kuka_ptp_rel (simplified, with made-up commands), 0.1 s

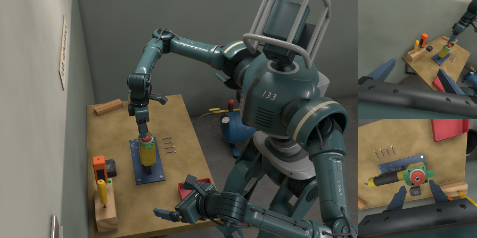R joints 99 55 -98 109 -85 88 -112, 437 -247 241, 0 0 -100, 26 97 0, 60. L joints 48 55 -31 102 105 -65 -36, 517 188 337, 35 -80 -50, -92 -40 1, 110. Torso joints 416. Base. Camera 808 826 1147, -35 -71 -61, -89 45 -1

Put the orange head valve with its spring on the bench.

R: PTP_REL {A1 -0.09, A2 0.05, A3 0.02, A4 0.66, A5 -0.11, A6 -0.07, A7 0.62}
